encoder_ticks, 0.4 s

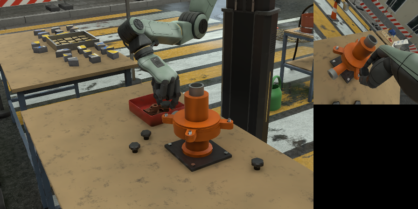R joints -1 36 69 38 -100 -79, 673 134 959, 0 0 -100, 3 100 0, 19, tips 19 30 148, 21 83 150, 8 54 76, -13 51 68. Torso joints 734. Base. Camera 1483 853 1440, -66 -62 -41, -67 74 -5
2037,2455,2829,2476,913,1145,19,19,30,148,21,83,150,8,54,76,-13,51,68,734,0,0,2048

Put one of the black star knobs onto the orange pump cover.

2037,2453,2818,2474,924,1137,4,21,49,144,23,64,145,8,54,76,-13,52,67,734,0,0,2048
